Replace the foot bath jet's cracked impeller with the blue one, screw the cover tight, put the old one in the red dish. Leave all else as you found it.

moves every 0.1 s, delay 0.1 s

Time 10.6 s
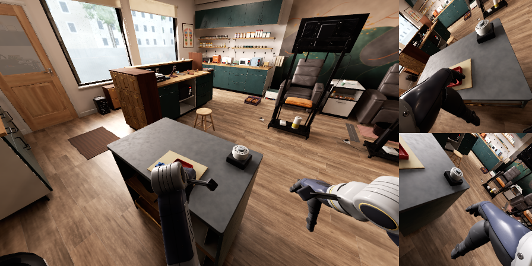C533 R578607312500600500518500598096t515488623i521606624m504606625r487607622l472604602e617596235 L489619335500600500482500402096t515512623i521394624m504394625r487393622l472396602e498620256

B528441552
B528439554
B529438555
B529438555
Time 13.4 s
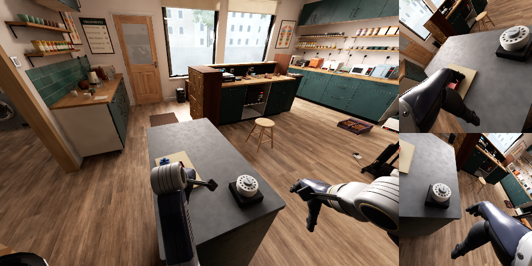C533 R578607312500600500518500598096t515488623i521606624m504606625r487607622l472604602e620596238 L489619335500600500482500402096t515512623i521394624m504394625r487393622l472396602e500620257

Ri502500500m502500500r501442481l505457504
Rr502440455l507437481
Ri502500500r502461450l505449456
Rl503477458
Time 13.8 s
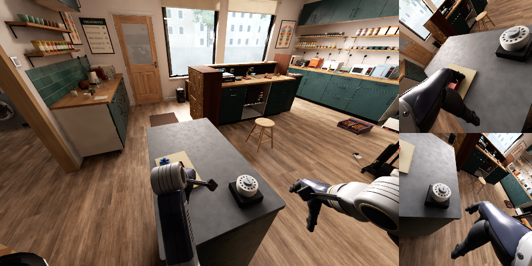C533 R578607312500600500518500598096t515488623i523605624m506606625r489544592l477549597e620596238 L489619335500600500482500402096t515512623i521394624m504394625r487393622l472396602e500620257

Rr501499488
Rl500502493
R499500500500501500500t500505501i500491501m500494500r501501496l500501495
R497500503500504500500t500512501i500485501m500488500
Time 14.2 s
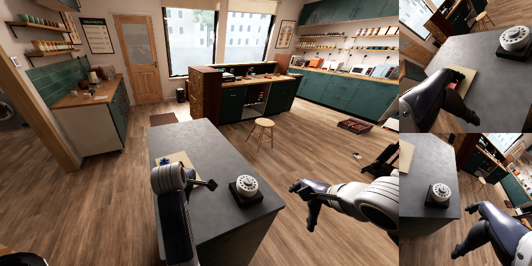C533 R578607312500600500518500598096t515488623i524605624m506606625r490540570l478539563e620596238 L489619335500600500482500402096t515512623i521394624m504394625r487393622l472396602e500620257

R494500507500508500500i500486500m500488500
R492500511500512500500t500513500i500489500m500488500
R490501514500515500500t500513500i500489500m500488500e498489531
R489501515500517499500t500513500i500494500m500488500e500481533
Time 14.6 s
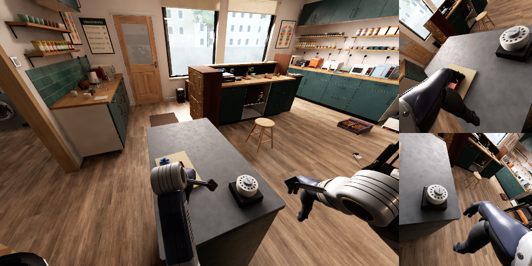C533 R575607316499600500532501595072t515503624i524588625m506591625r490541567l478539560e620594244 L489619335500600500482500402096t515512623i521394624m504394625r487393622l472396602e500620257

R489501515500517499500t500506500i500495500m501495500e500474532
R489501515500517500500t500504500i500498500m501495500e496474532
R490501516500518500500t500505500i500496500m500498500r500500499e494475532
R490501516501518500500t500499500i500499500m500499500e491476531
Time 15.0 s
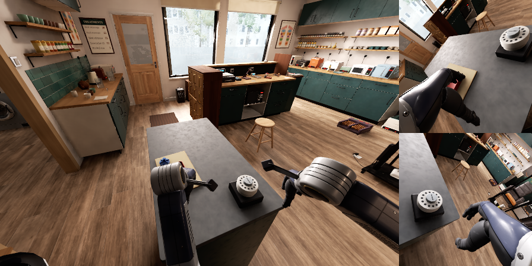C533 R571608323500600499556501583055t515512624i524581625m507582625r491541567l478539560e619584259 L489619335500600500482500402096t515512623i521394624m504394625r487393622l472396602e500620257

R489501516501517500500t500501500m500499500e488478530
R489501516500517500500t500499500e485479530
R489501515500517500500e482481529
R489501515500517499500e482482527
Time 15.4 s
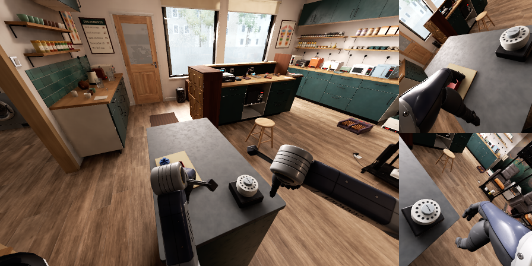C533 R567609330500600500576500565052t515513624i524580625m507581625r491541566l478539560e614574273 L489619334500600500482500402096t515512623i521394624m504394625r487393622l472396602e500620256

R489501516500518499500e479482527
R490501516500518500500e479483524
R490501516500517500500e477484522
R490502515500517500500e477485520
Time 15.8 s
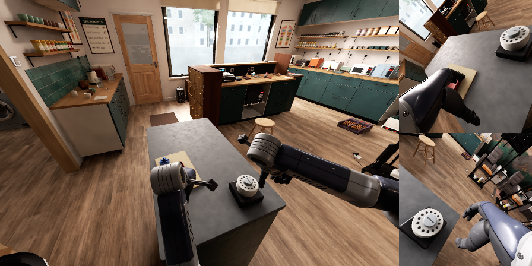C533 R563610338500600500591500541052t515513624i524580625m507580625r491541566l478539560e605566284 L489619334500600500482500402096t515512623i521394624m504394625r487393622l472396602e500620256

R490501515501517500500e476488519
R490501516501517500500e476488517
R490502516500517500500e473487517
R490502514500517500500e474491515
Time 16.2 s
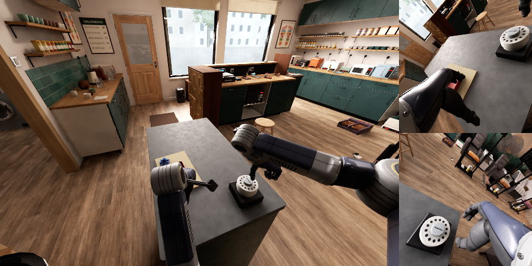C533 R559611345500600500599500516052t515513624i524580625m507580625r491541566l478539560e595560292 L489619334500600500482500402096t515512623i521394624m504394625r487393622l472396602e500620256

R491503513500517500500e475493513
R492505511500517500500e475495512
R493507510500518500500e474495511
R494509508500518500500e475498510
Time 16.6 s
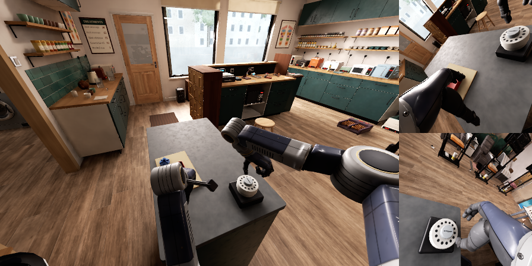C533 R556613351500600499599500489052t515513624i524580625m507580625r491541566l478539560e583556299 L489619334500600500482500402096t515512623i521394624m504394625r487393622l472396602e500620256

R495510507501517500500e477501509
R496512505501517500500e480504507
R497513503500517500500e480507507
R498514502500516500500e482509506
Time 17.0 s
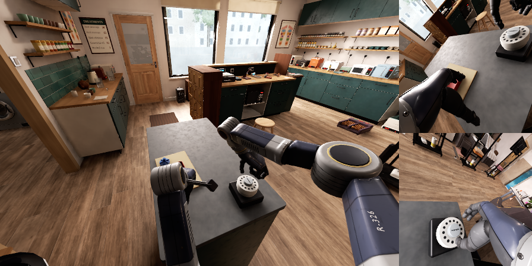C533 R554619355500600500593500462052t515513624i524580625m507580625r491541566l478539560e573556302 L489619334500600500482500402096t515512623i521394624m504394625r487393622l472396602e500620256

R499513501500514500500
R499511499500511500500
R499507499501507500500
R499503499501503500500
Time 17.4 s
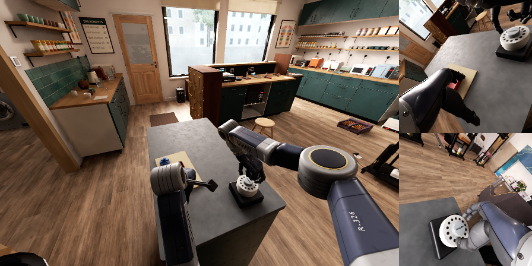C533 R554624355500600499583500445052t515513624i524580625m507580625r491541566l478539560e568560304 L489619334500600500482500402096t515512623i521394624m504394625r487393622l472396602e500620256

hold
R500499498
hold
R500501499
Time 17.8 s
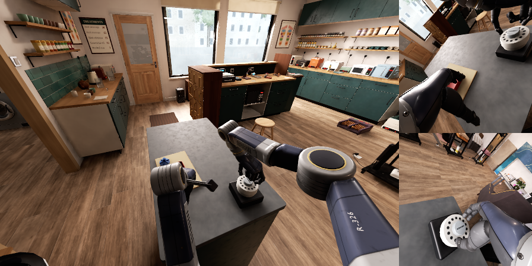C533 R554625355500600500583500444052t515513624i524580625m507580625r491541566l478539560e567561304 L489619334500600500482500402096t515512623i521394624m504394625r487393622l472396602e500620256

R501505498
R501510497
R501511497
R500511498
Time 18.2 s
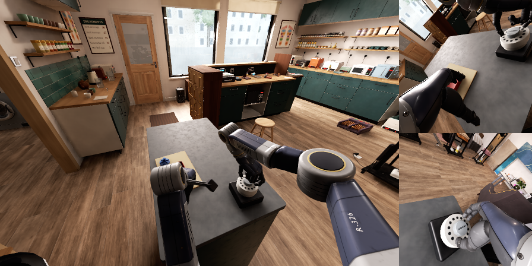C533 R554628355500600500583500444052t515513624i524580625m507580625r491541566l478539560e568563304 L489619334500600500482500402096t515512623i521394624m504394625r487393622l472396602e500620256

R500510499
R499508499
R499504499
hold
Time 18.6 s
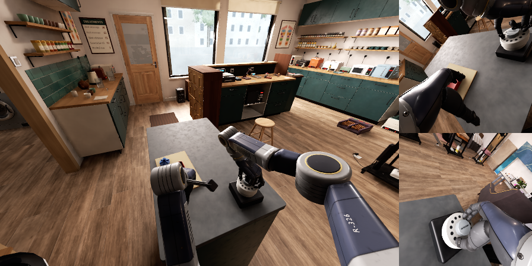C533 R554631355500600500583500444052t515513624i524580625m507580625r491541566l478539560e568565305 L489619334500600500482500402096t515512623i521394624m504394625r487393622l472396602e500620256

hold
Rt500506500i500494500m500494500 L500500500
Rt500512500i500488500m500488500
hold
Rt500512500i500492500m500490500
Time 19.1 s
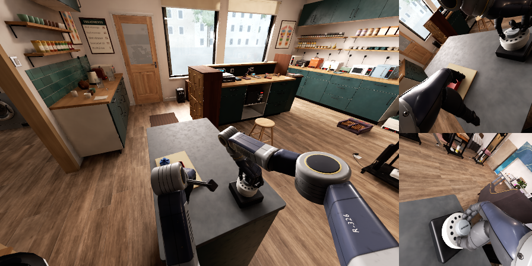C533 R554631355500600500583500444042t515517625i524575626m507573625r491541566l478539560e568565305 L489620335500600500482500402096t515512623i521394624m504394625r487393622l472396602e500620257

Rt500504500i499493500m500501500
Rt500502499i499498499m500498499
Rt501518495i499490497m499491497r500500499l501500499
Rt503534489i498483495m499483494r499500497l501500497
R498504499499498500500t505542484i497478493m499479492
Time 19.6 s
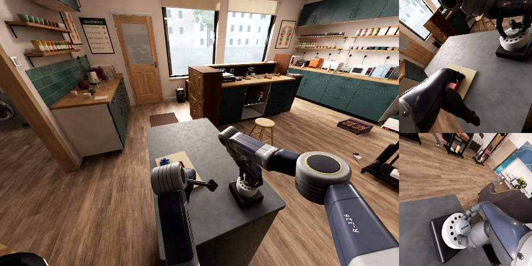C533 R554631355500600500583500444035t515521624i524570625m506571625r491541565l479539559e568565305 L489620335500600500482500402096t515512623i521394624m504394625r487393622l472396602e500620256

R499503498499492500500r500500497l501500497
R499503498500484500500i497478493r500500497l501500498
R499503499500476500500l501500498e513490496
R499502499499467500500t500538485r500500497l500500498
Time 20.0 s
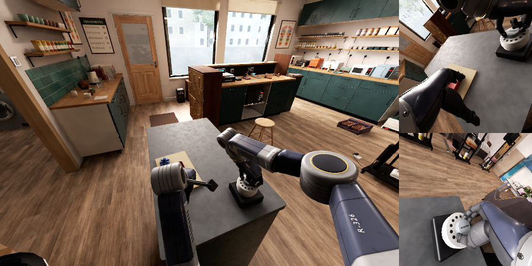C533 R554631355500600500591500458033t519522624i523570625m505569625r490540561l479539556e570564304 L489619335500600500482500402096t515512623i521394624m504394625r487393622l472396602e500620256

R499502501499457500500t497537486i499478494m500483494l500500498
R499502501500450501500t494535487i499479494m500484494r500501497l500500498e531481487
R499502500500447501500t494534488i499480494m501485494l500501498
R499502499499447500500t498532489i498482495r500501498e535483480
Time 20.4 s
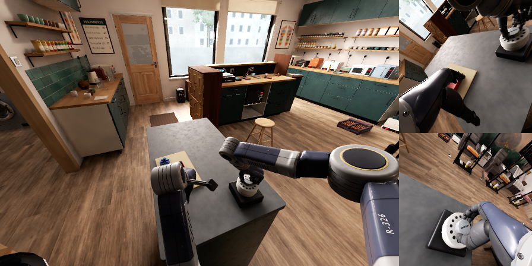C533 R554631355500600501597500523033t516522624i524569625m505570625r490541559l479539553e581557300 L489619335500600500482500402096t515512623i521394624m504394625r487393622l472396602e500620257

R499502499499447500500t499530491i498484496m501486495r500501498l500501499
R499502498500447500500t501528491i498486496l500501499e539490472
R500502498500447500500t502527492i498487497m499486495r499501499
R500502498500449500500i498488497m499487496r499501499l500501499e533494469
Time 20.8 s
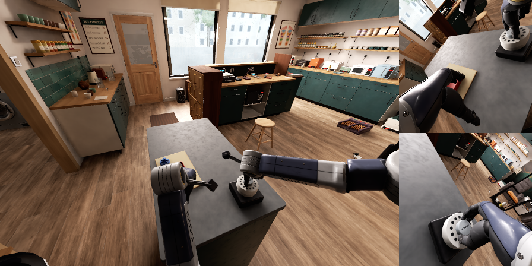C533 R554631356500600500552500586033t513521624i524569625m507570625r490542557l478541552e596550290 L489620335500600500482500402096t515512623i521394624m504394625r487393622l472396602e500620257

R500502497500456500500
R500502497499462500500t503527492m500487495r500501499e515495482
R500502498499465500500t503528492i498486496m500486495e511495486
R500502498500468500500
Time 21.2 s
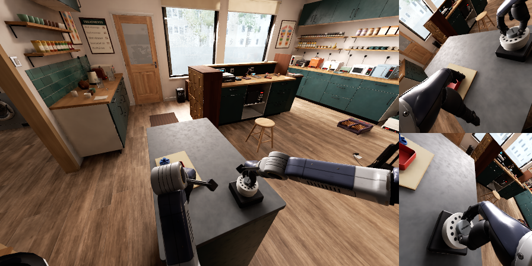C533 R554631355500600499490501599033t514521624i524569625m506570625r490543556l478542551e607547279 L489619335500600500482500402096t515512623i521394624m504394625r487393622l472396602e500620257

R501501498500470500500t503530491
R501501499500471500500e514536492
R500501499500470500500e514553491
R500501499500467500500e505564497
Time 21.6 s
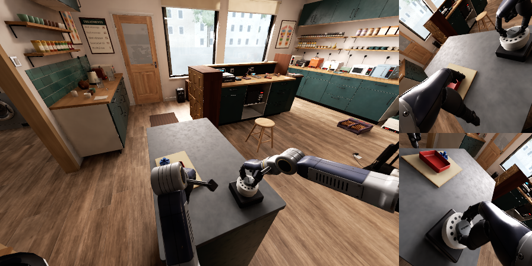C533 R554631355500600500452500588033t514521624i524569625m506570625r490543556l478542551e613555274 L489619334500600500482500402096t515512623i521394624m504394625r487393622l472396602e500620256

R500500499500464500500e495562502
R500500499500459500500e483548514
R500501499500453500500
R500501499500448500500
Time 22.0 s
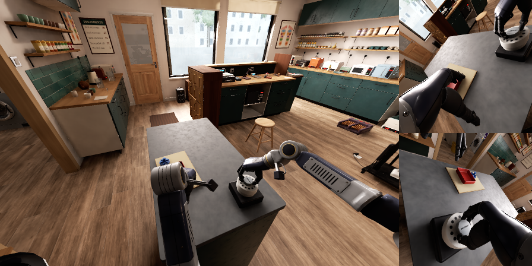C533 R554630355500600500409500542033t515522624i524569625m507570625r490543556l478542551e611579275 L489619335500600500482500402096t515512623i521394624m504394625r487393622l472396602e500620256

R500501499500447499500
R500501499500448500500e452484544
R500501500500449500500
R500500500500461500500
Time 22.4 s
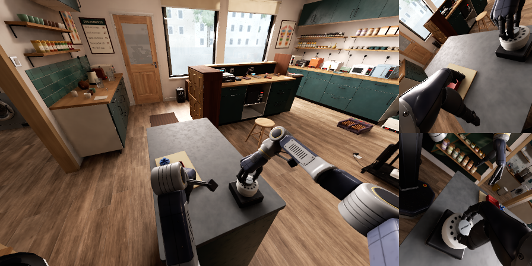C533 R554630355500600500406500465033t515522624i524570625m507570625r490543556l478542551e595578292 L489619334500600500482500402096t515512623i521394624m504394625r487393622l472396602e500620256

R499500499500481500500i498484496m499485495
hold
R500500499
hold
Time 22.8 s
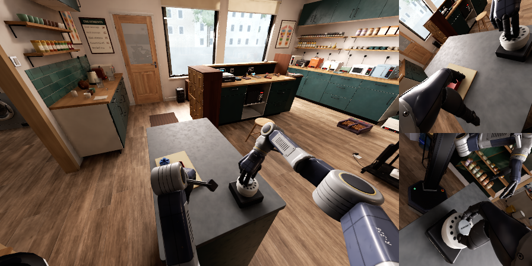C533 R554630355500600500419499442033t516522624i524569625m506570625r490543556l478542551e582575299 L489619334500600500482500402096t515512623i521394624m504394625r487393622l472396602e500620256

R499499499t500515496i499492498m500492497
R499498499500501499500t501500500i500499500m500499500
R499497499500504500500t500499500i500502500m500501500
R500497499501508500500t500498500i500503500m500503500
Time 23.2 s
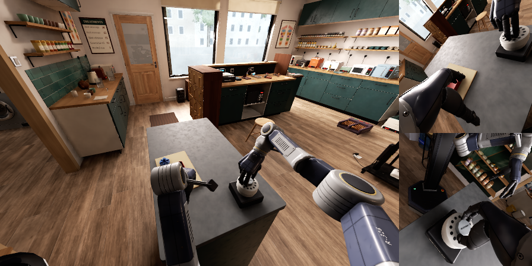C533 R554630355500600499418500443036t516520624i525570626m506571625r490543556l478542551e582575299 L489619334500600500482500402096t515512623i521394624m504394625r487393622l472396602e500620256

R500498499501520500500t500497500i500504500m500504500e525502488
R500499499500536500500t500495500i499506500m500505500r500499502l500499501
R500499498500547500500t500497500r500498506l501497503
R499499498500551500500i499502500m500502500r500499504l501498505e544510461
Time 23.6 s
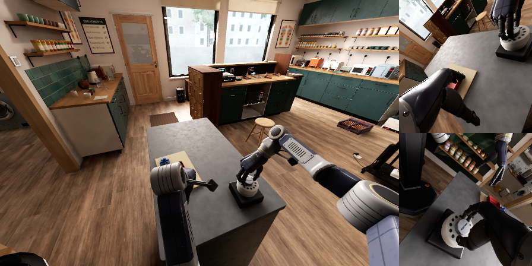C533 R554630355501600500402501480045t516516624i524576626m506576626r490542557l478541551e594576292 L489619334500600500482500402096t515512623i521394624m504394625r487393622l472396602e500620256

R499499498501550501500t500501500r500497504e538502462
R498499498501549501500r500499505l500500502
R498499499500546501500l500501503e523489473
R498499499501540501500
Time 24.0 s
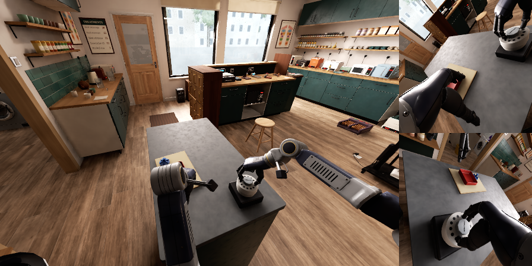C533 R554630355501600499415501553046t516517624i524577626m506577626r490539563l478539556e610578276 L489619334500600500482500402096t515512623i521394624m504394625r487393622l472396602e500620256

R498499499501536500500r500500502l500500503
R498499499500535500500r500500501
R498499499500534500500e499483503 Le499500501
R498499498500534500500
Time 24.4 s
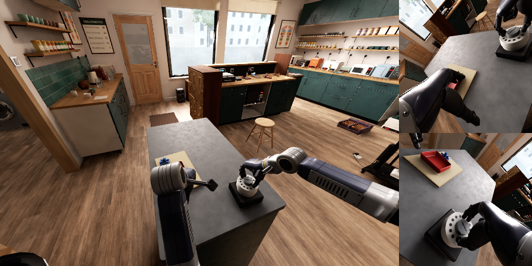C533 R554630355501600500456500590045t516517624i524577626m506577626r490540566l478539559e615568271 L489619334500600500482500402096t515512623i521394624m504394625r487393622l472396602e500620256

R499500498500536500500
R499499500500539500500
R499499500500542500500e481499525
R499500500500547500500
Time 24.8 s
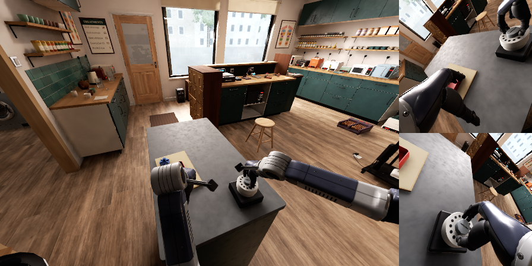C533 R554630355500600500511500599045t516517624i524577626m506577626r490540566l478539559e612566276 L489619334500600500482500402096t515512623i521394624m504394625r487393622l472396602e500620257

R499500500500550500500e467502534
R499499499500551499500
R499499499499551499500e459506532
R498500499499551500500
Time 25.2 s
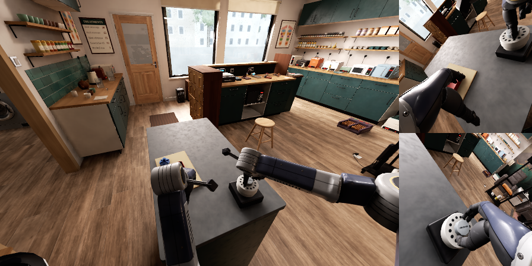C533 R554629355500600501576500565045t516517624i524577626m506577626r490540566l478539559e599567289 L489619334500600500482500402096t515512623i521394624m504394625r487393622l472396602e500620256

R499500498499551500500e458512524
R499501497499551499500e459497520
R499500497499551499500e458486518
R499498499500550500500
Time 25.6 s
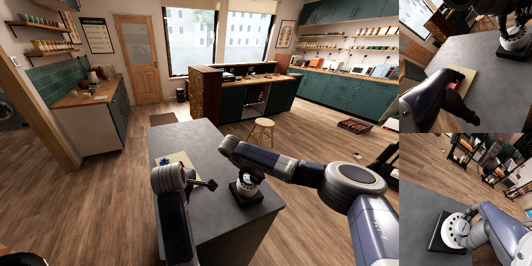C533 R554630355500600500600500493045t516517624i524577626m506577626r490540566l478539559e582569300 L489619334500600500482500402096t515512623i521394624m504394625r487393622l472396602e500620256

R499499499500545500500e466501510
R500501498499527500500
hold
hold
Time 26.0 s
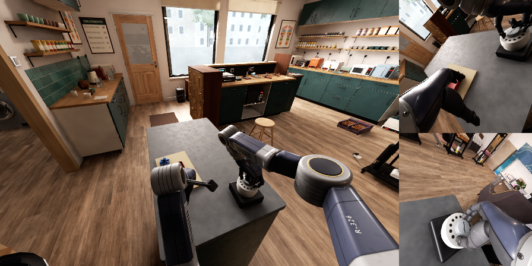C533 R554630355500600499582499443045t516517624i524577626m506577626r490540566l478539559e569567304 L489620334500600500482500402096t515512623i521394624m504394625r487393622l472396602e500620256

hold
hold
R499499499
R499499498
hold
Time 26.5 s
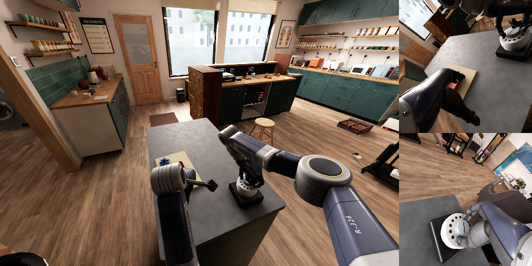C533 R554630355500600499583500444045t516517624i524577626m506577626r490540566l478539559e569567304 L489620334500600500482500402096t515512623i521394624m504394625r487393622l472396602e500620256

hold
Ri500498500m500499500
Rt499505500i500494500m500494500
hold
Ri500494500m500494500
